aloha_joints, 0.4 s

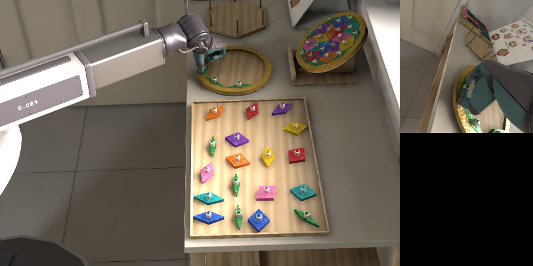R joints -44 89 169 25 -60 -45, 514 569 14, 1 0 -100, 14 99 0, 0, tips 18 34 104, 19 60 104, 6 34 77, -8 29 70, -17 31 62. Torso joints 511. Camera 874 -870 1154, -19 70 -68, 97 22 -4
[-0.776, 1.546, 0.169, 0.436, -1.043, -0.781, 0.00, 0.018, 0.034, 0.104, 0.019, 0.060, 0.104, 0.006, 0.034, 0.077, -0.008, 0.029, 0.070, -0.017, 0.031, 0.062, 0.511]

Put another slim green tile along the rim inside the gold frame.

[-0.775, 1.568, 0.169, 0.432, -1.064, -0.772, 0.07, 0.017, 0.029, 0.104, 0.018, 0.066, 0.105, 0.006, 0.036, 0.085, -0.009, 0.031, 0.075, -0.018, 0.032, 0.066, 0.511]
